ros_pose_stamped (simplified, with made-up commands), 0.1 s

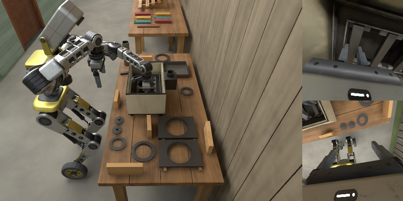R 336 -222 420, 0 0 -100, 0 -100 0, 110. L 554 -15 124, -2 -6 -100, 0 100 -6, 26. Base. Camera 590 -1090 1065, 0 73 -68, 100 0 -1
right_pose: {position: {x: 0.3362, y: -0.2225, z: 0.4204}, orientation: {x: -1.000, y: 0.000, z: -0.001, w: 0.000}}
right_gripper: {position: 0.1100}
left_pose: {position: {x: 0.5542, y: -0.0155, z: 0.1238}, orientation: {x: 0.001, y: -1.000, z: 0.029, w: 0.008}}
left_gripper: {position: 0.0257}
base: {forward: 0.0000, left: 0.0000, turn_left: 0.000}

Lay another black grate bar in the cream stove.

right_pose: {position: {x: 0.3366, y: -0.2222, z: 0.4203}, orientation: {x: -1.000, y: 0.000, z: 0.000, w: 0.000}}
left_pose: {position: {x: 0.5540, y: -0.0118, z: 0.1206}, orientation: {x: 0.001, y: -0.999, z: 0.036, w: 0.000}}
left_gripper: {position: 0.0000}
base: {forward: 0.0002, left: 0.0000, turn_left: 0.000}
